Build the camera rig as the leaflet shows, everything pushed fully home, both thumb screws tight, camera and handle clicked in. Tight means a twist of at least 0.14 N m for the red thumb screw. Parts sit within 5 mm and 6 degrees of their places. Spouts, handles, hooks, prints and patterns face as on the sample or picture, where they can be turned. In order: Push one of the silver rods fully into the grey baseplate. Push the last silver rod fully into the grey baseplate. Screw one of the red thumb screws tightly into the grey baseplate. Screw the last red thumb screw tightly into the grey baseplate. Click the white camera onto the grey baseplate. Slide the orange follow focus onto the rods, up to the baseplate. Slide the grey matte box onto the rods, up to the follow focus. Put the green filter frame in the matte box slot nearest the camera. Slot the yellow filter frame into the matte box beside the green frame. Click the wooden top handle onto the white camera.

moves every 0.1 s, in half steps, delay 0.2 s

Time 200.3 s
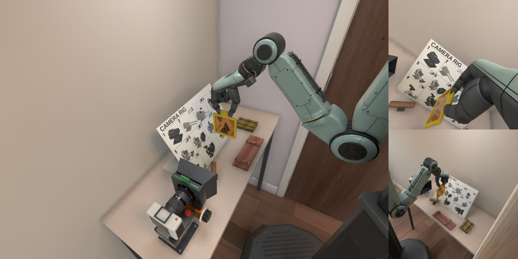C539 R520600399500600501417500555015t520533648i521580650m508554576r486552567e600596345

R442476414
R442478414
R442480414
R442480412
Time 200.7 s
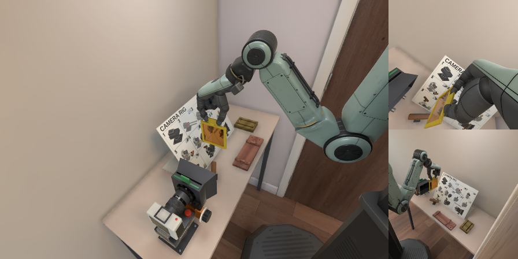C539 R506593377500600501417500555015t520533648i521580650m508554576r486552567e593595345

R442482414
R444488418
R447494427
R462504447
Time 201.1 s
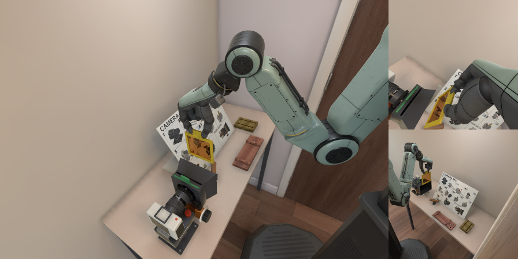C539 R493589357500600501417500555015t520533648i521580650m508554576r486552567e580593342

R476514468
R490524484
R499526496501500502500
R503518501
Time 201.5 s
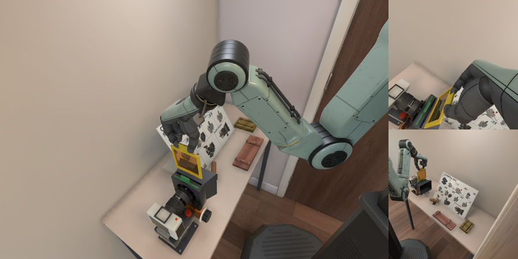C539 R484590345500600500417500555015t520533648i521580650m508554576r486552567e574591338

hold
hold
hold
R500504500
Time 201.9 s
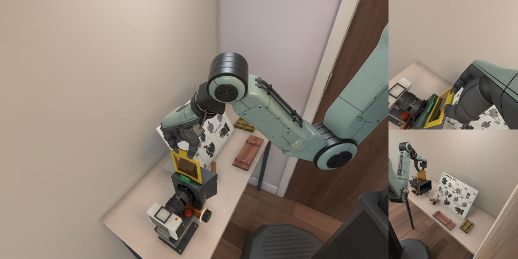C539 R483594344500600501417499555015t520533648i521580650m508554576r486552567e577592338

R500510500
R500514500
R500514500
R502514499
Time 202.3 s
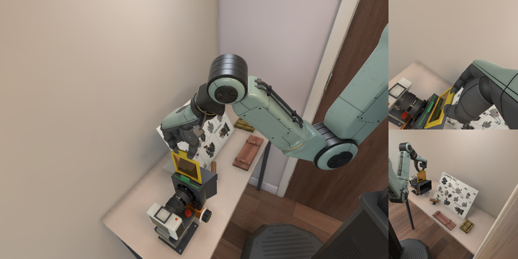C539 R483595344500600501417499555015t520533648i521580650m508554576r486552567e578592338

R502514499
R500512500
R500510500500500500500
hold
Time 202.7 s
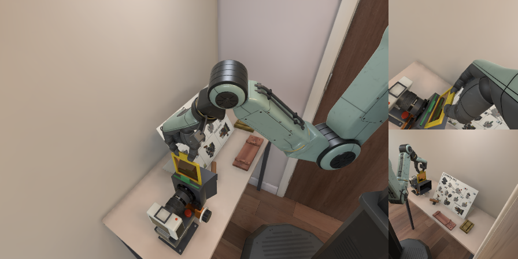C539 R483597344499600501417499555015t520533648i521580650m508554576r486552567e579592338

hold
R500526500
R500544500
R503562501
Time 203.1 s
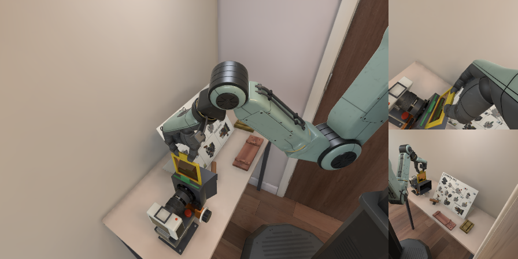C539 R483597344499600501417498555015t520533648i521580650m508554576r486552567e580593338

R503574501
R501578502
R501576502
R501562502
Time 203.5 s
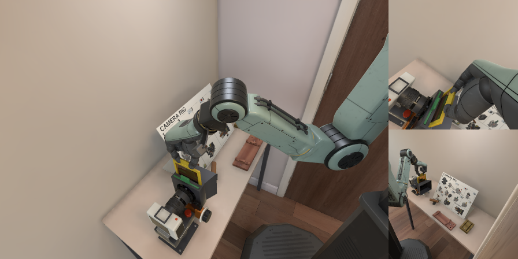C539 R483605344499600501417498555015t520533648i521580650m508554576r486552567e585594338

R500548500
R500538500
R502536499
R500534500
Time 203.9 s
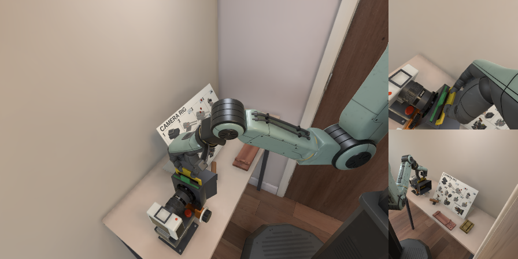C539 R483617344499600501417499555015t519533648i520580650m508554576r486552567e590595339

R500532500
hold
R500518500
hold
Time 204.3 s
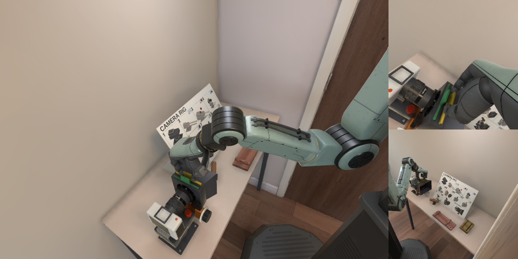C539 R483621344499600501417498555015t519533648i520580650m508554576r486552567e592595339

hold
R500506500t502510498i502490497
R500500500500500500500t500503499i500496499
R498498501t500499500i499500500
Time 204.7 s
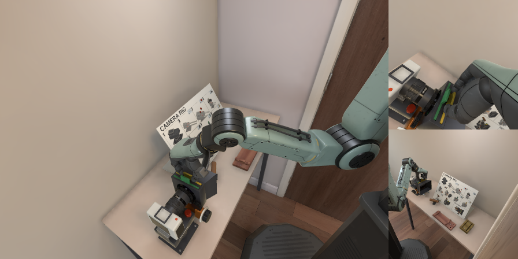C539 R483622344499600501417498555015t519533648i520580650m508554576r486552567e592595339

R500496500i500501500
Ri500501500
Rt500499500i500501500
Rt500497500i500502500
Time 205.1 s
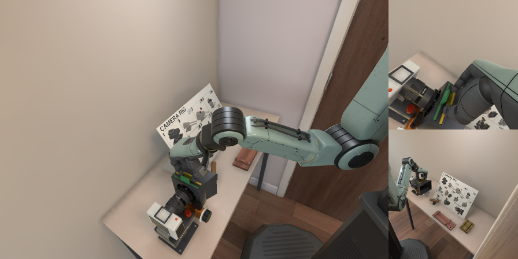C539 R483621344499600501417499555018t519531648i520582650m508554576r486552567e592595339

Ri500503500
R500496500t500501500i500499500m499498514r501497512
R500480500t500504500i500496500m499498513
R500464500t501510498i501490498m500499507r500498507
R503466503t500501500i500499500m500501503r500500503
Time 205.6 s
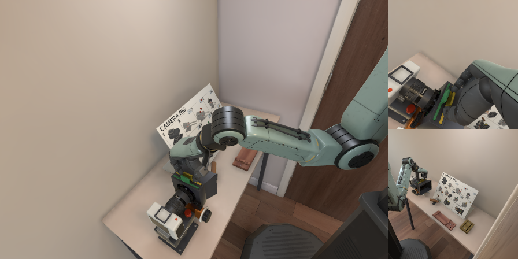C539 R483621344499600501417498555021t519529648i520584650m508553579r486550570e592595339

R508476510t500501500i500498500r500500501
R516486528500496500500t501505499i501494499m500500499r500500498
R530496549500490500500t500499501i499500500m500500501r500500501
R543510568499484498500t500497501i499504501
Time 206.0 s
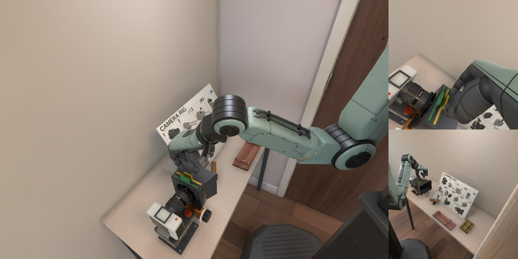C539 R484614345498600501417498555012t520534648i521579649m508552588r487548579e590595339

R549524578499478498500r500500502
R551542578500476500500
R547558573502476499500
R540572565502478499500
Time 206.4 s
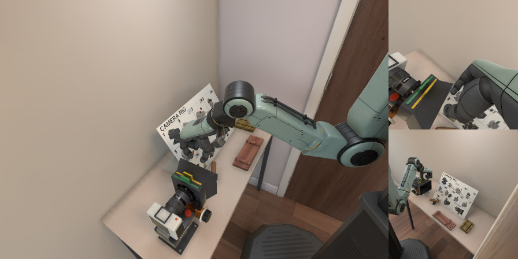C539 R493616359499600500411499545015t520533648i520580650m508552589r487548580e599596341

R534582556500478500500
R529590545500478500500
R523590536502480499500
R515578524502482499500
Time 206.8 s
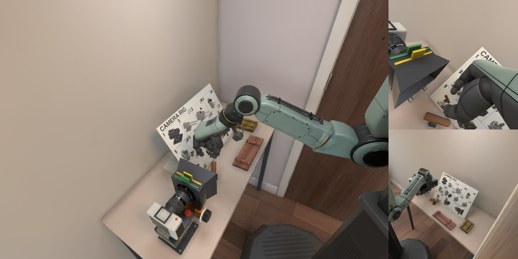C539 R502631374500600499404500528015t520532649i520581650m508553590r487548580e609596339

R509560514502484499500
R505544507
R501532502500498500500
R500518500
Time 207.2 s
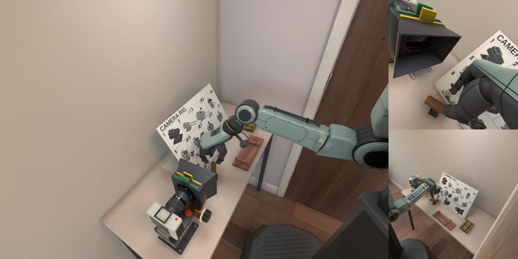C539 R505649380500600500401500513015t520532649i520581650m508553590r487548580e611596338

hold
hold
hold
R500514500
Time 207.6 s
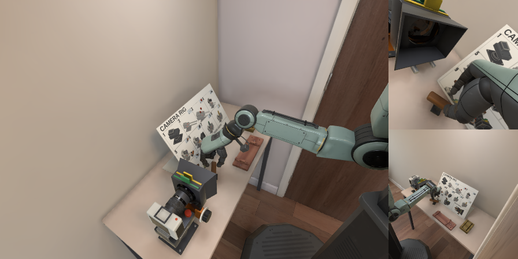C539 R506653380500600500401500512015t520532649i520581650m508553590r487548580e610596338

R500528500
R500534500
R500534500
R502528499
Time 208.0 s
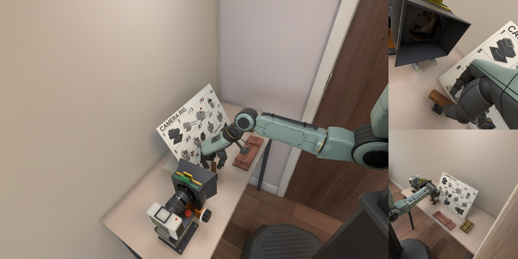C539 R506657380500600500401500512015t520532649i520581650m508553590r487548580e610596338

R502520499
R500512500
hold
hold
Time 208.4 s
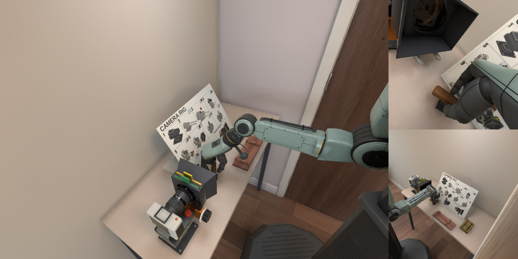C539 R506663380500600500401500512015t520532649i520581650m508553590r487548580e610596338

Rt500502500i500497500
Rt500505500i501494500
Rt500509500i501494500
Rt500504500i501494500
Rt500499500i500498500
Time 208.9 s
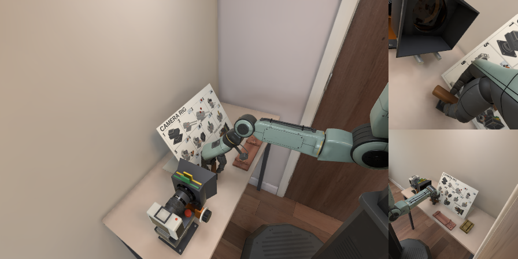C539 R506663380500600500401500512010t520535649i521577650m508552590r487548580e610596339

Rt501511496i502486495m500500498r500500498
Rt502525491i504475490m500499496r500500496
Rt504535486i506467485
Rm500500496r500500496
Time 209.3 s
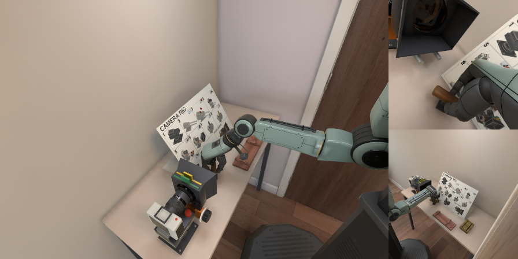C539 R506663380500600500401500512007t519537648i521573650m508553588r487548579e610596339

Rm500500496r500500497
Rm500500496r500500497
Rm500500496r500501497
hold
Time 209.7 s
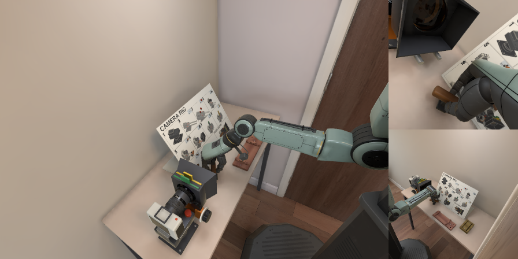C539 R506663380500600500401500512005t519538648i522573650m508552583r487549574e610596339

R500496500t505533487m500500496r500501497
R500476500
R499452498m500501497r500501497
R499428496500502500500
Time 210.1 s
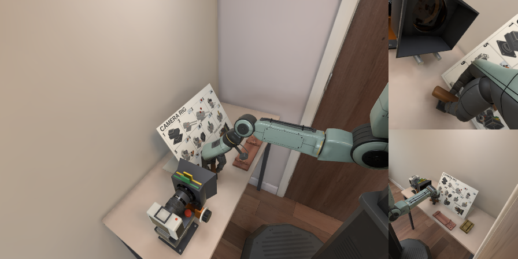C539 R506662380500600500401500512005t519538648i522573650m508552579r487550570e610596338

R498408494500504500500
R496398489500508500500t506533487m500501499r500501499
R492394484500508500500
R486394473499508498500
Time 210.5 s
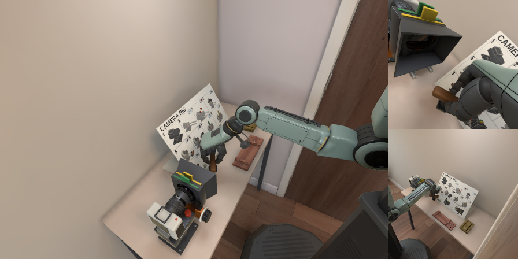C539 R505645379500600500401500515006t519538648i522573650m508553577r487551568e611596338

R483398464499510498500
R477406453497512499500
R470412445497514499500
R462422435499514498500
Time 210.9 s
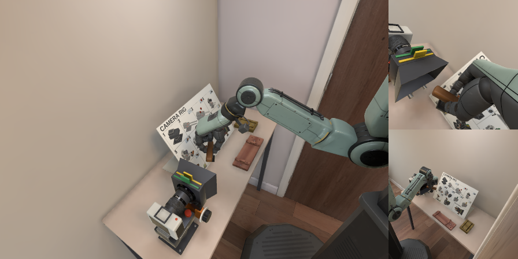C539 R502622372500600500403500522006t519538648i522573650m508554576r487551567e608596340

R455434425499516498500
R448450419498516501500
R444464414498516501500
R441478411499516498500
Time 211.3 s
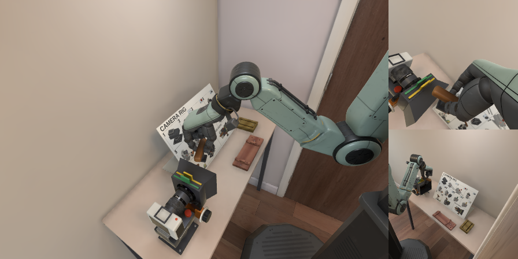C539 R494606357500600500406500534006t519538648i522573650m508554576r487551567e596596342

R438488409497514499500
R437502412498514501500
R437512416498514501500
R438520420498514501500
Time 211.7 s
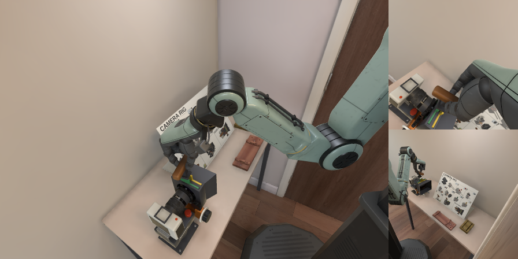C539 R480602337501600499411501545006t519538648i522573650m508554576r487551567e581593338

R445526428500514500500
R461530448500510500500
R474528469499506503500t507533487
R489528487
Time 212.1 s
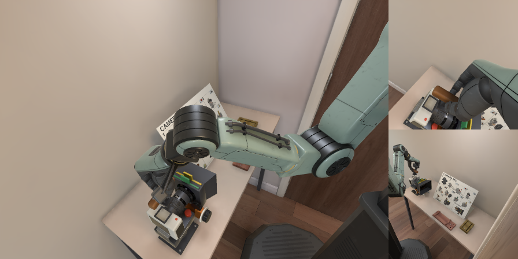C539 R467607320502600499416502555006t519538648i522573650m508554576r487551567e569588330

R497528499
R501518502
hold
hold
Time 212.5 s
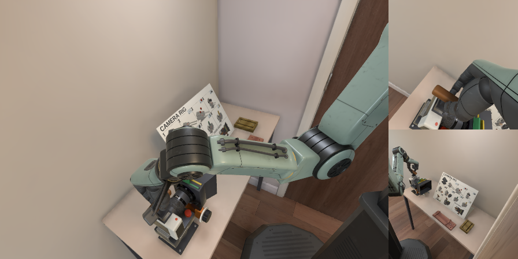C539 R465613317501600499417501556006t521538648i522573650m508554576r487551567e568588328

R503504501
R503510503
R503512503
R501510502500498500500
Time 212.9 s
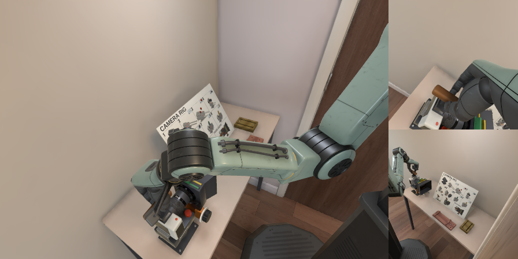C539 R465614317500600498417501556006t521538648i522573650m508554576r487551567e569588329

R500510500
R500512500
R500514500
R502514499
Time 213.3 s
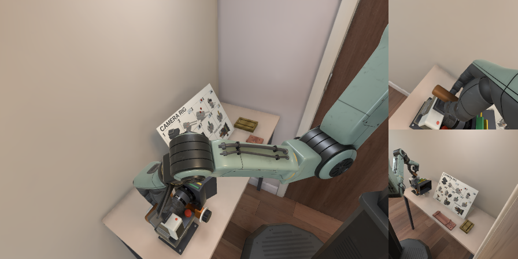C539 R465617317500600499417501556006t521538648i522573650m508554576r487551567e570589329

R501514502
R501514502
hold
hold
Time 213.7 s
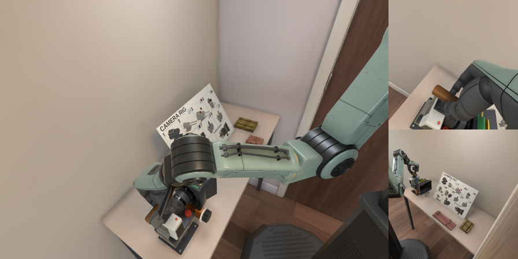C539 R465617317500600498417501556006t521538648i522573650m508554576r487551567e570589329

R501518502t505538483i506465483
R500522500i507464482
R501526502t506539482
R501528502t504538483i507463481
R501528502
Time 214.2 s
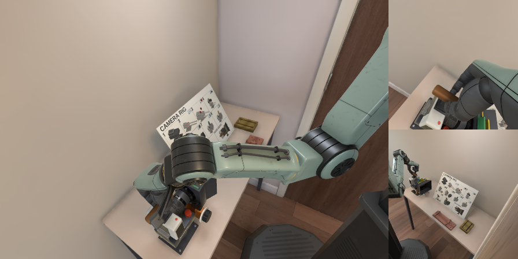C539 R465617317499600498417500556006t520539648i521573650m508554576r487551567e570589329

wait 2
R501532502
R501536502
R501540502
R501540502
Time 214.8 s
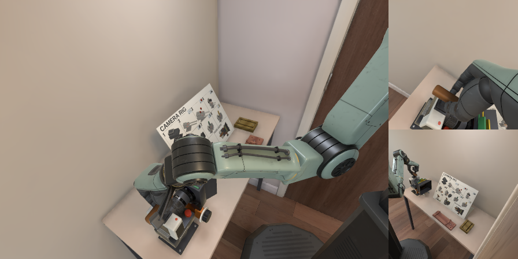C539 R465618317499600498417500556006t520538648i522572649m508554576r487551567e570589329

R501540502
hold
hold
R500520500501500497500t502521493i503481493
R500502500500500500500t500501500i500500501
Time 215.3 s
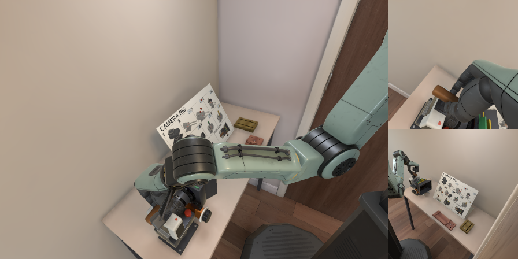C539 R465618317498600498417500556006t520537648i522571649m508554576r487551567e570589329

R500498500t500499500i500501500
R500496500
R502486499t500501499i500500499
R504472501
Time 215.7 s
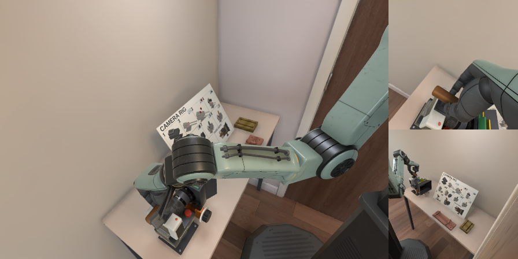C539 R465618317498600498417500556010t520535649i522573650m508554576r487551567e571589329

R511460502t500498500i499502500
R525454504t500493500i498508500m500498504r500498504
R544454506t500490501i498513501m500497505r500497507
R558458509t500489501i499514501m500499509r500498509
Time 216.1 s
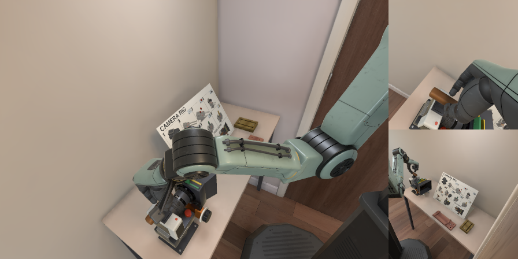C539 R466612317498600498417500556010t520535648i522574649m508554576r487551567e570589329

R556464510t500489500i500513500m500500507r500499507
R547472507t500489500i500512500m500501507r500500505
R532480506t500489500i500511500m500501505
R520488503i500506500
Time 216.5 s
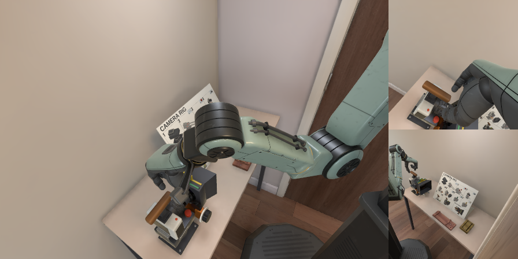C539 R477602319498600498417499556030t520522649i520590650m508552585r487548577e575591330

Rr500500501
hold
R502500499
hold
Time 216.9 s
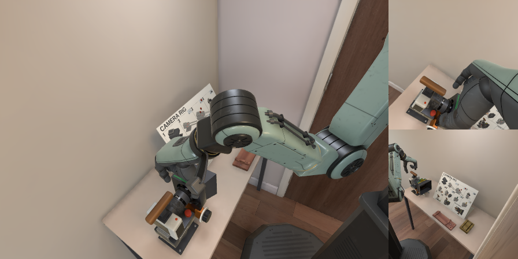C539 R482599320498600498417499556046t520512649i520600650m508553589r487548579e578592331

R500500500
hold
hold
hold
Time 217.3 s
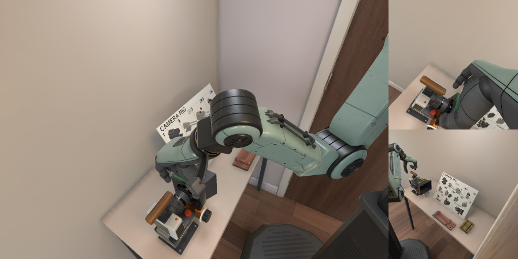C539 R482599320498600498417500556046t520511649i520600650m508553590r487548580e577591331

hold
hold
hold
hold
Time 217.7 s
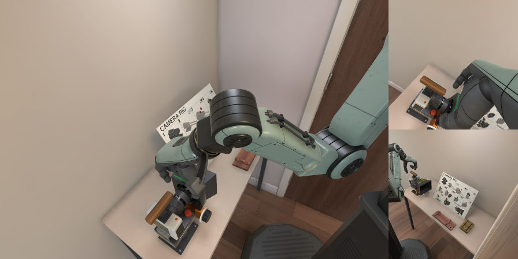C539 R482599320498600498417500556046t520511649i520600650m508553590r487548580e577591331

done
